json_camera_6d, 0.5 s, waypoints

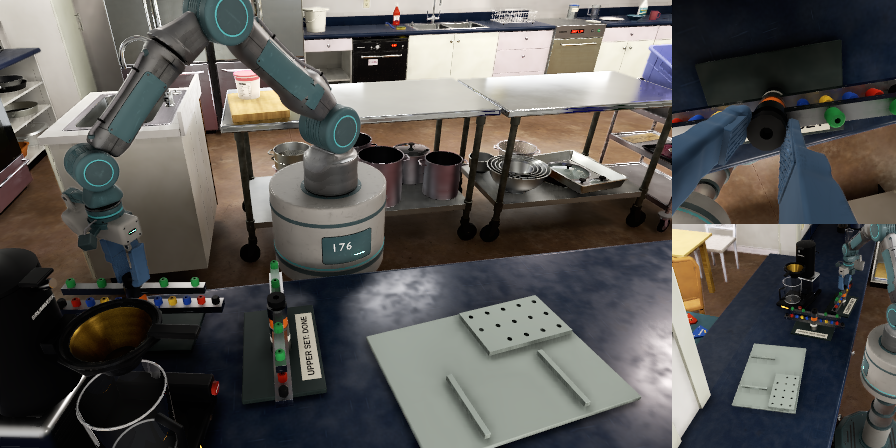R -443 108 947, 1 86 52, -91 -21 36, 33. Base. Camera 720, -1 -86 -52
{"arm": {"position": [-0.443, 0.108, 0.947], "rotation": [-0.420, 0.473, -0.775, -0.908, -0.212, 0.362], "gripper": 0.033}, "base": [0.000, 0.000, 0.000]}

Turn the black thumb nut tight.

{"arm": {"position": [-0.443, 0.108, 0.947], "rotation": [-0.450, 0.471, -0.759, -0.893, -0.222, 0.392], "gripper": 0.045}, "base": [0.000, 0.000, 0.000]}
